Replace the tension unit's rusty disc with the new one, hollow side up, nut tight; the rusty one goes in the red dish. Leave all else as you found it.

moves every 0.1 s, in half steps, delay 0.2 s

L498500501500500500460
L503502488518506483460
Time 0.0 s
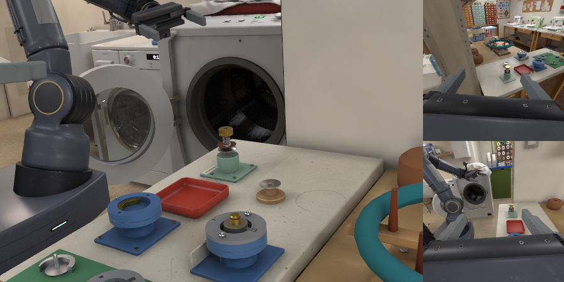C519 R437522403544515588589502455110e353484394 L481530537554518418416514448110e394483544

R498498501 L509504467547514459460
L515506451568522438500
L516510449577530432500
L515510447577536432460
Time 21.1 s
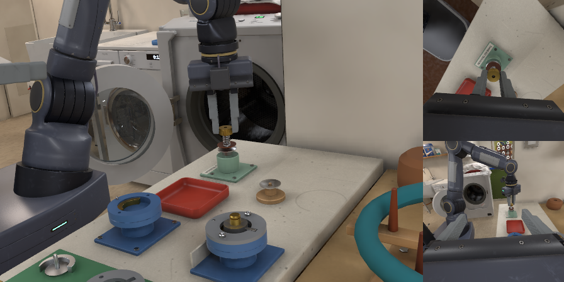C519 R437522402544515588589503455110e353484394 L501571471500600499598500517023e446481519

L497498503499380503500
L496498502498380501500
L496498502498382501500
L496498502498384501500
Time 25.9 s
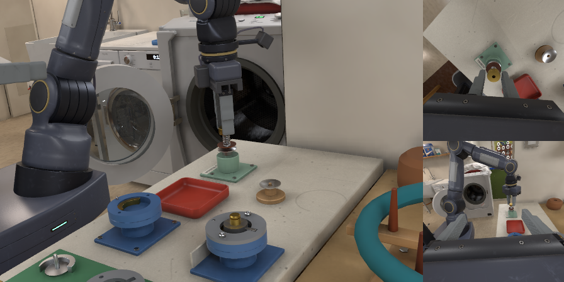C519 R437522403544515588589503455110e353484394 L501571472500600500502500400031e449482523

L498500501500526500500
hold
hold
L498498501500500500469
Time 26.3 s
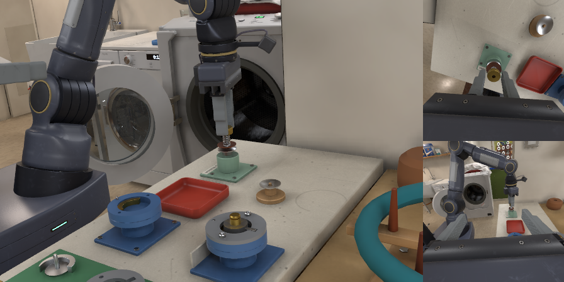C519 R437522403544515588589503455110e353484394 L501571471500600501472500404031e450483524

hold
hold
hold
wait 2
L498500501500472500500
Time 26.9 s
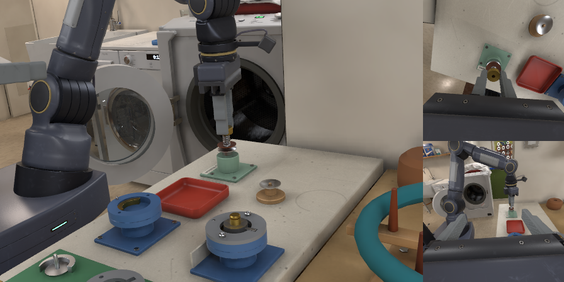C519 R437522403544515588589503455110e353484394 L501571471500600501472500404024e450483524

L498500501498426501500e493494490
L499500503498394501500
L499498503498384501500
L499498503498382501500
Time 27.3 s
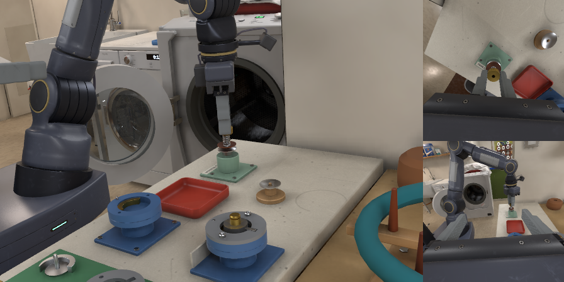C519 R437522403544515588589502455110e353484394 L501571471500600500519501402024e449482522

L499498503500380500500
L499498503500384500500
L499498503497384499500
L497498503500384500500
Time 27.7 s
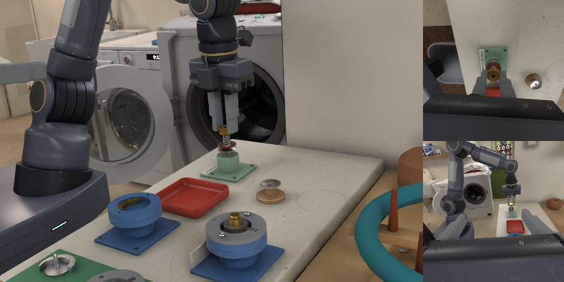C519 R437522402544515588589503455110e353484394 L501571471499600500589501454024e448481520

L497498503500384500500
L497498503498382501500
L497500503498384501500
L497500503499382503500
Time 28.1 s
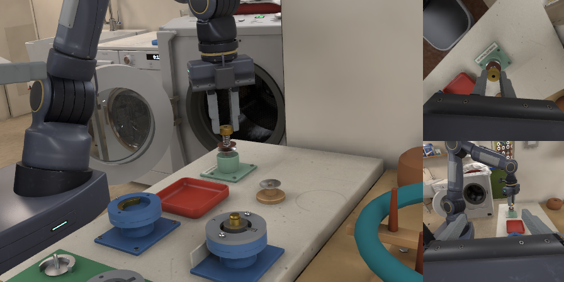C519 R437522403544515588589503455110e353484394 L501570471500600500592500539024e446480519

L497500503499382503500
L496500502499382503500
L496500502499384503500
L496500502498384501500e490496483
